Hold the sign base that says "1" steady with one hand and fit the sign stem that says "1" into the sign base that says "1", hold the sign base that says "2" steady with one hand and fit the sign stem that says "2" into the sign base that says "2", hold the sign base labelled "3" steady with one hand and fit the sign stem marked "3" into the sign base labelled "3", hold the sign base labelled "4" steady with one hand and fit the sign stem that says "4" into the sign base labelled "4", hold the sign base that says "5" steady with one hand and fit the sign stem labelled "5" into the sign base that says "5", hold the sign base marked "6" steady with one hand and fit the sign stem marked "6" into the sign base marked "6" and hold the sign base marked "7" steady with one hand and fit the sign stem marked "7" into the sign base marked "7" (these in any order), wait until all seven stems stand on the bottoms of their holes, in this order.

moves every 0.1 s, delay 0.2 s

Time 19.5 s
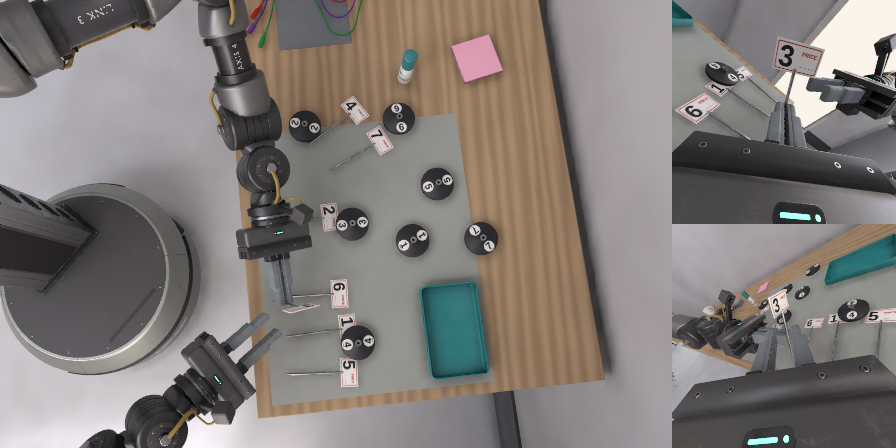C581 R476725248570530565553539425022e370705175 L479735254514522404413456477003e456679369

R515507514
R509504508
hold
hold
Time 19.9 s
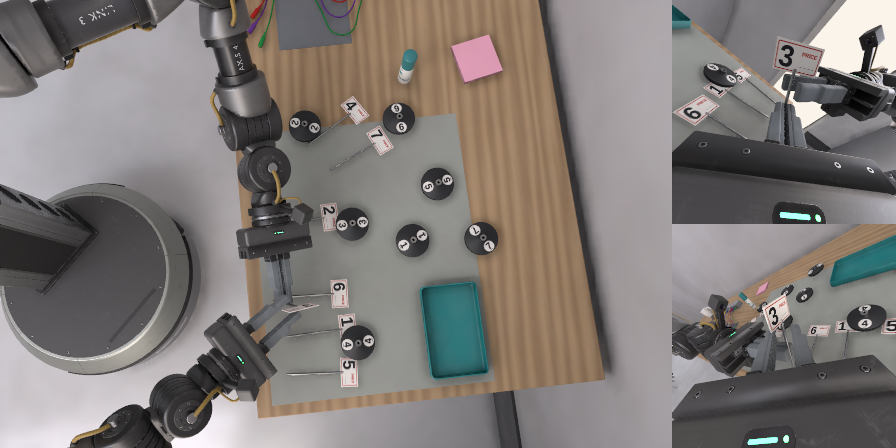C581 R483728254570530565553539425022e375703185 L479735254514521403413456478003e456680368

R499499499500500500478
hold
hold
hold
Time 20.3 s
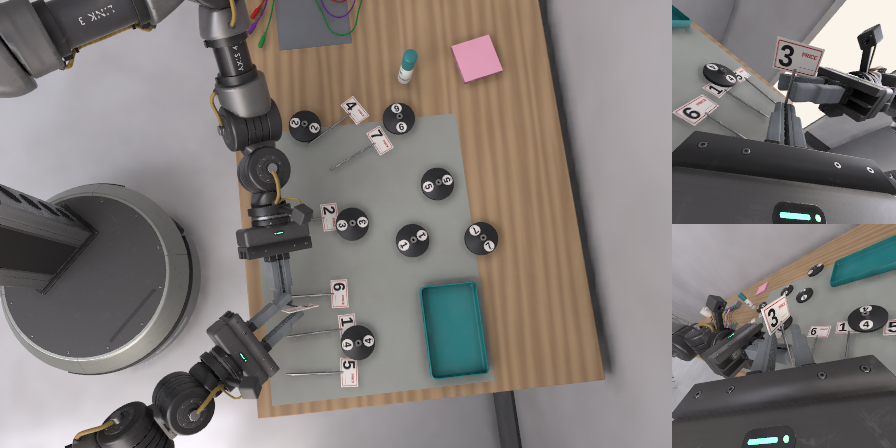C581 R484728254570530565553539425022e376703186 L479735254514521403413456478003e456680368

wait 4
L500500500500500500519
hold
hold
hold
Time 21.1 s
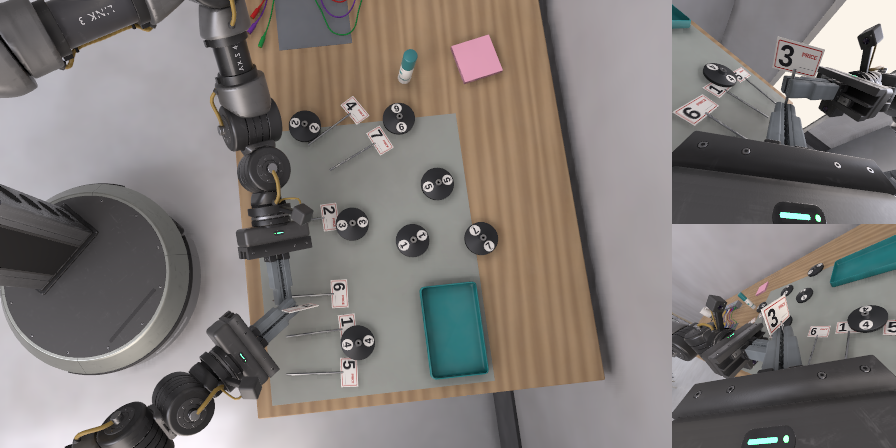C581 R484728254570530565553539425002e376703186 L479735254514521403413456478003e456680368

hold
hold
L499498506
L498496516
L500495529501500499500
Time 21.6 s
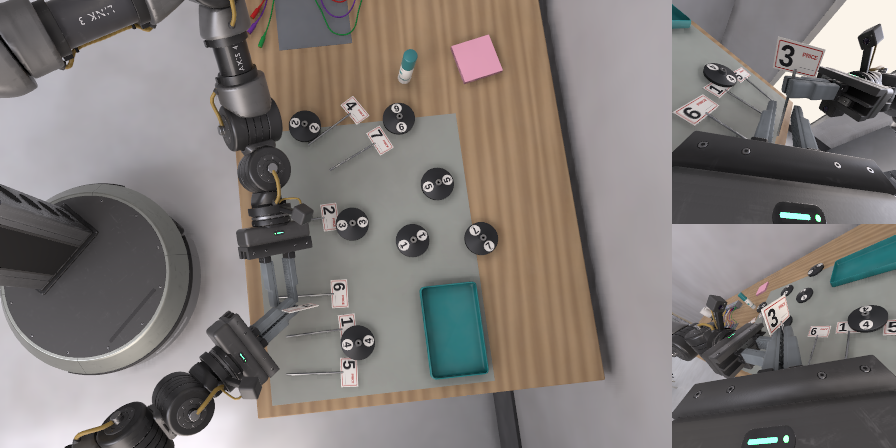C581 R484728254570530565553539425002e376703186 L479735254514521403413456478022e456680368

L504496538504498498500
R499499500499500498500 L513500540508497496540
R497497499498501494500 L522504536513495493540
R494496498497501490500 L530508531516494491540
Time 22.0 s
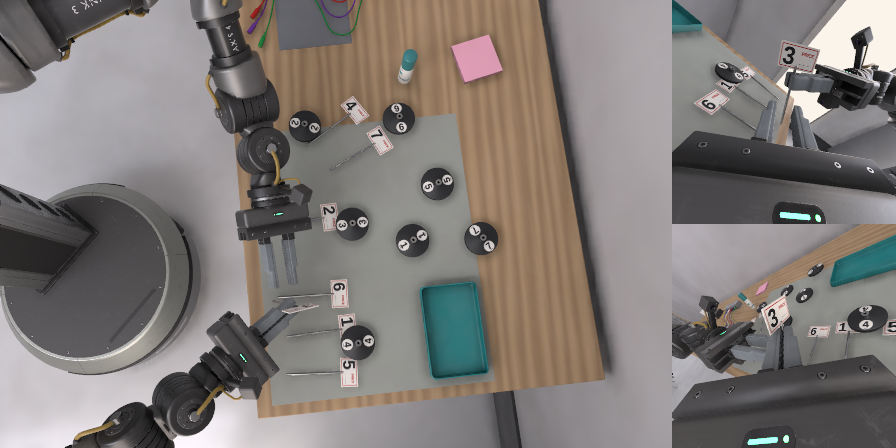C581 R484728254570530565553539425003e376703186 L479734264515523404413458476022e451676376

R491494496496502486500 L532510529517494491540
R489492496496502483500 L533510530516494491540
R488492496495502481500 L532510532517494491527
R488492497495501481500 L531509531517493491500
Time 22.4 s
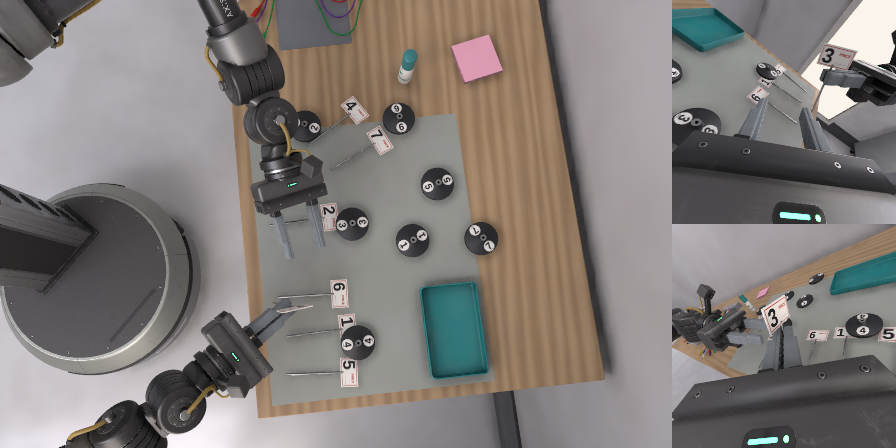C581 R482727254574524562556530422003e373706183 L489736277525539411411473463053e446671383

R488492497495501482500 L531509529516493491500
R490493496496501484500 L526511522513495493500
R492495497497501487500 L518515511508497496500
R495497498498501492500 L510514502504498498500
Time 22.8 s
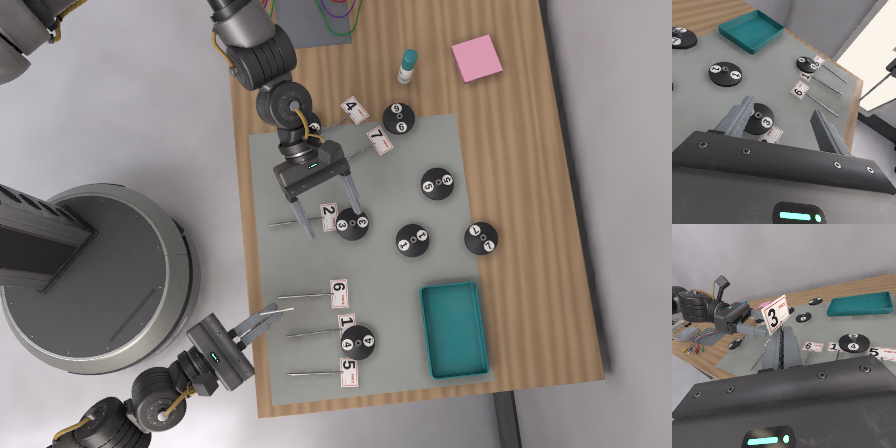C581 R477724252580509560559510420003e367713179 L501740289538553424413493452080e444669385

R497498500
R499498501500500499500
L499500500
hold
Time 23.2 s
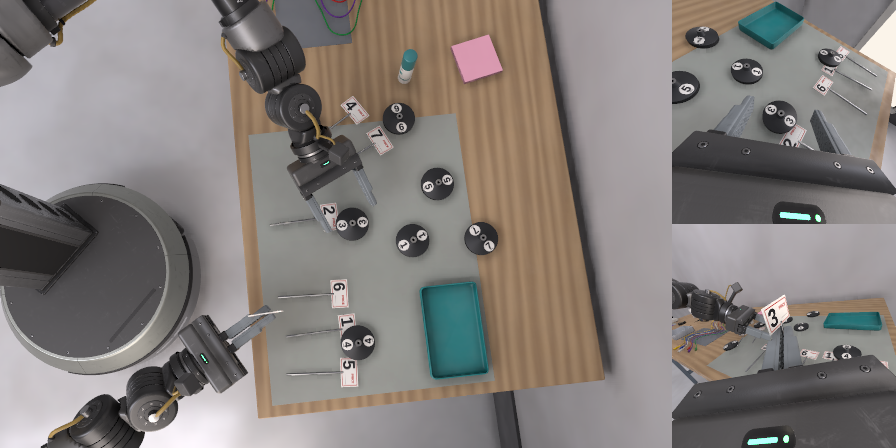C581 R475722251581501559559500419003e364716178 L507745292542557430414500449080e446670383

L500502499500500500496
L502508496
L504515494
L505518493e512506486
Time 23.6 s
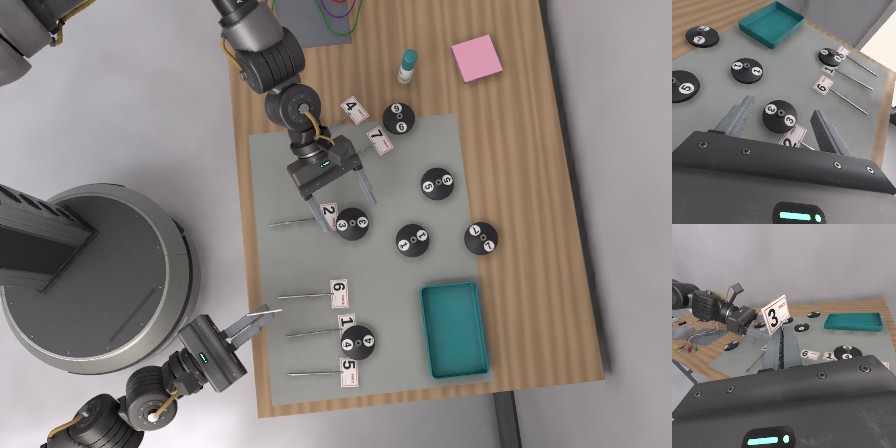C581 R475722252581500559559500419003e364716178 L507745292542557430414500449080e446670383

L504518494
L502512496
L500508498
L500502500
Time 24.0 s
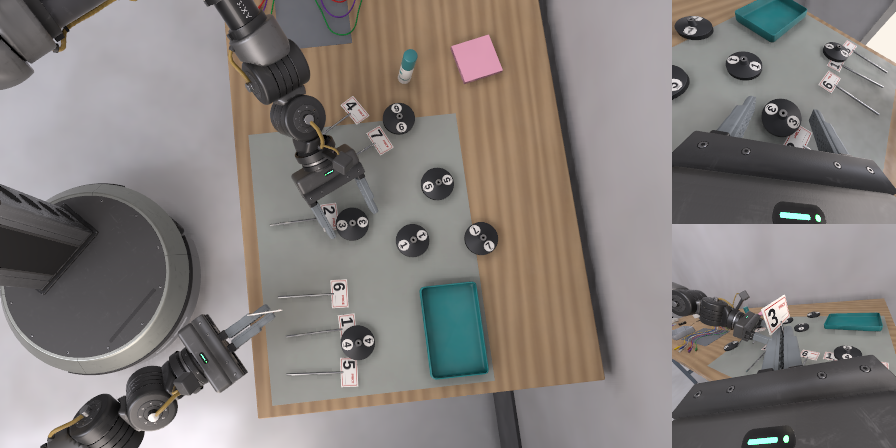C581 R475722252581500559559500419003e364716178 L508751289542557430414500449076e449672379

hold
hold
R500500499 L500500500500500500460
L500500500500500500460
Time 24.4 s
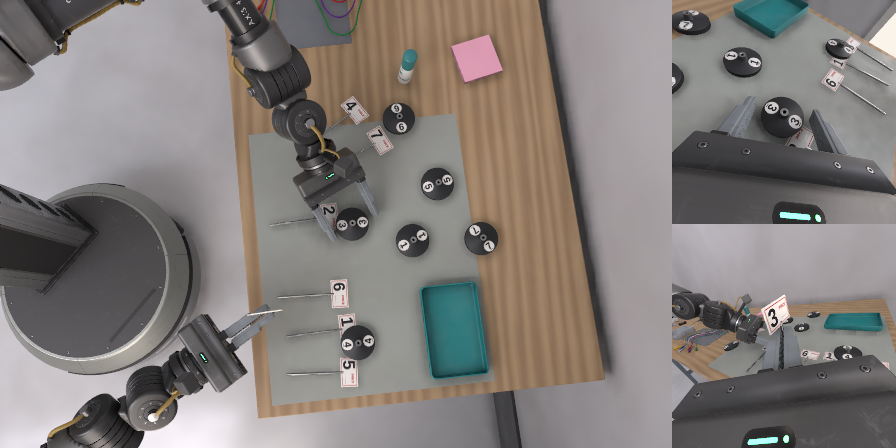C581 R475722252581500559559500419003e364716178 L508753289542557430414500449076e450673377

L500500500500500500460
L499500500500500500460
L499500500500500500460
L499500500500500500490
L500500500500500500490
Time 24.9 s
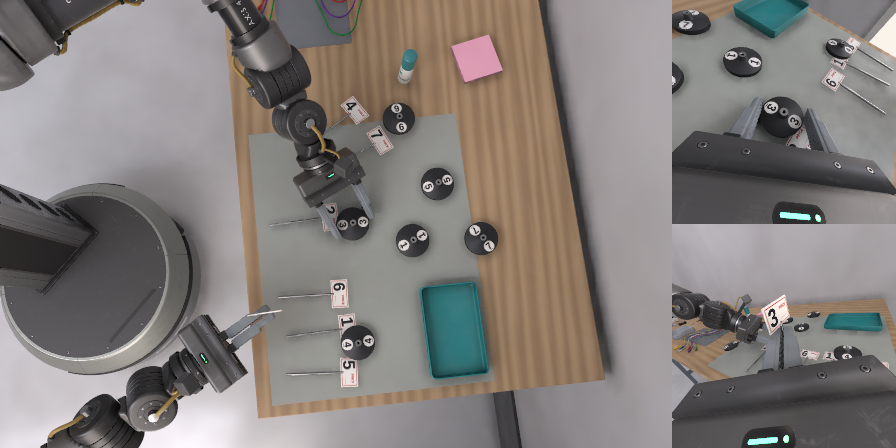C581 R475722251581500559559500419003e364716178 L508753289542557430414500449059e450673377

L500500500500500500490
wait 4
L498491499
L493483497501501500500
L481480490500506500500
L467487484500512500500
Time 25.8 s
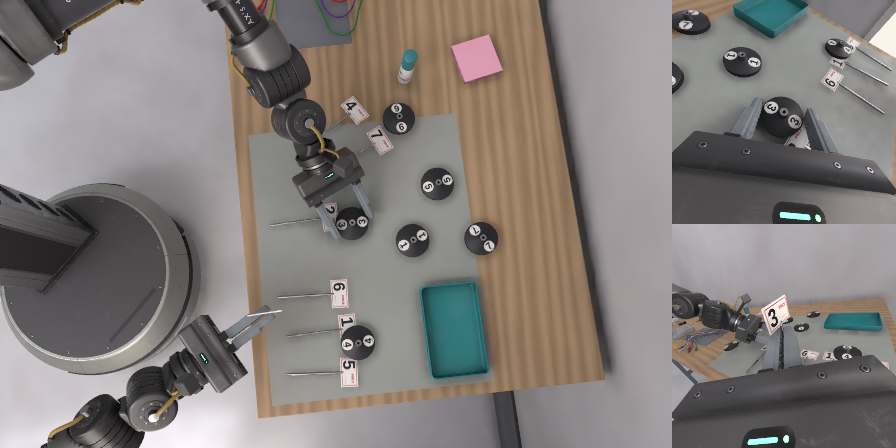C581 R475722251581500559559500419003e364716178 L508752289542557430414500449059e450673378

L456495479500516500500
R499500501 L452499478500517500500
R498502509 L450500478499517500500
R496503520 L449501478499517500500
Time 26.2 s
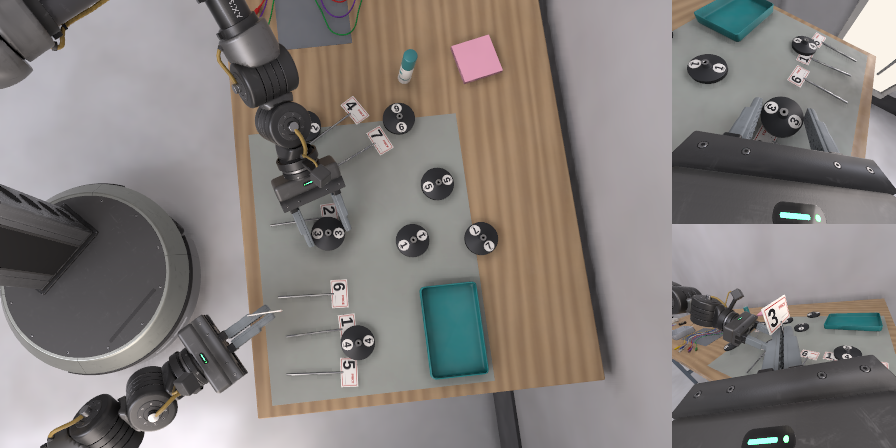C581 R475722251581500559559500419003e364716178 L495748283531558424407500463059e448671380

R494505533 L454502480500516500500
R493507540 L460504482500515500500
R493508541 L474510488500510500500
R495508535 L486515494
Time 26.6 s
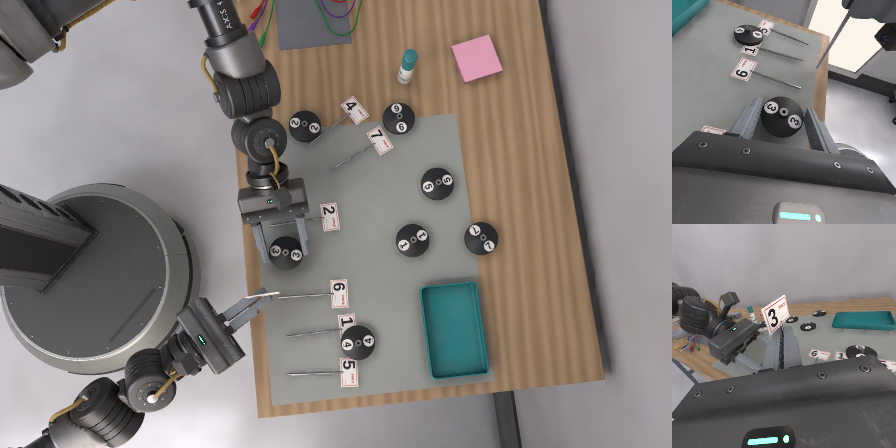C581 R474723258581500559559500419003e365718182 L478748275516557420402500481059e449672379

R497509524 L496513499e505503493
R499510515 L498507500
R501512507 L500502500
R502512504
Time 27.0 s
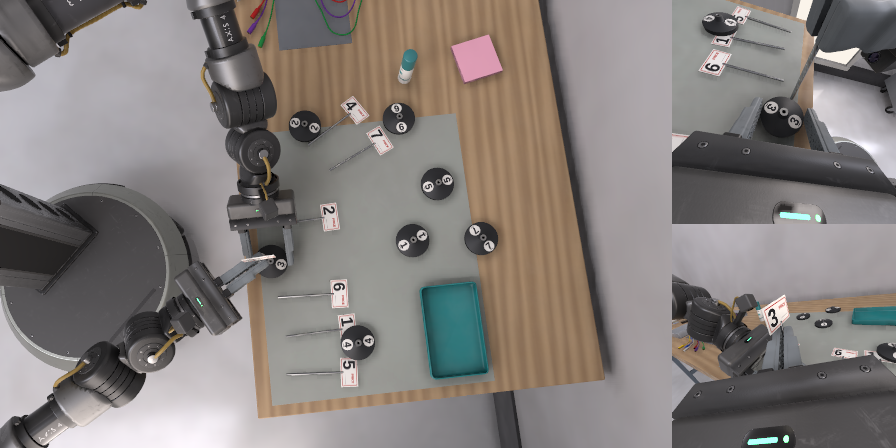C581 R472727273581500559559500419003e366721192 L471753272508557418400500490059e451674376

R502509501
hold
hold
hold
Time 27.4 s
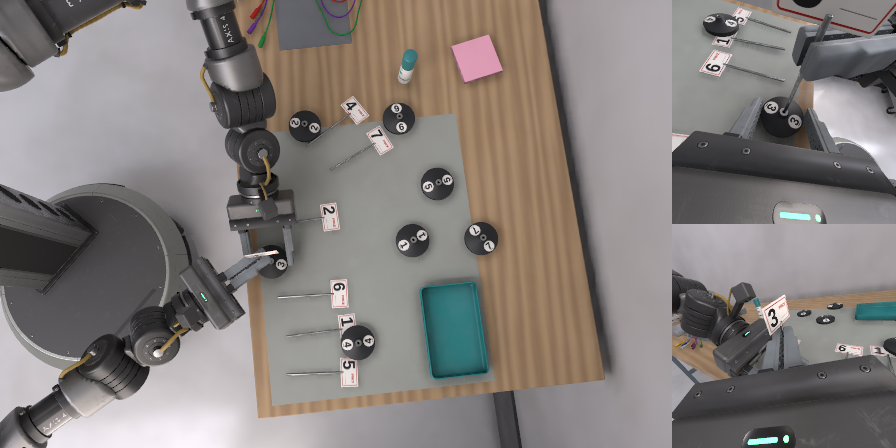C581 R472731274581500559559500419003e366723195 L471753272509557418401501490059e451674376

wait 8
R500501500
hold
R500503500
R500504500
R500505500
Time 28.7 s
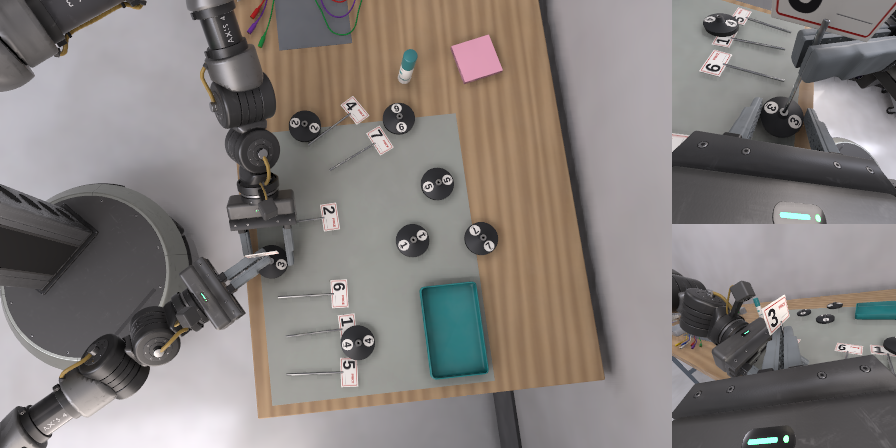C581 R472731274581500559559500419003e366723195 L471753272509557418401501490059e451674376

R500505500
R500506500
R500507500
R500506500
